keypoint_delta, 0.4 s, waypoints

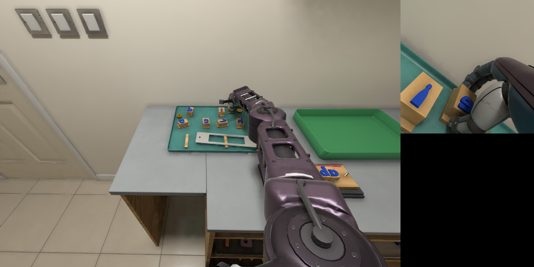R 160 489 720, 1 97 23, 5 -23 97, 41, tips 12 12 105, 20 66 105, 6 66 105, -8 34 55, -18 33 50. Base. Head -37 43. Camera 517, 0 68 73, 100 0 0

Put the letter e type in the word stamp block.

R500487500501496519499504484t501517497i499490499m499490498r500500497l501500497 B500500500
